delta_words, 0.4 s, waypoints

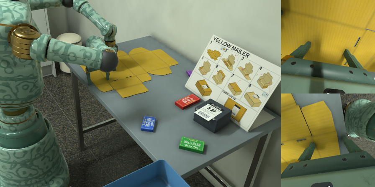R -197 851 1368, 2 100 2, -89 3 -46, 91. L -151 849 1541, 0 100 0, -46 0 89, 110. Base. Camera 864, 2 56 83, 100 -3 0

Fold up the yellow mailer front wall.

R right 3 down 10 away 2 tipleft 1 close 23 L left 1 down 13 away 2 tipaway 1 tipleft 1 open 1 B500500500
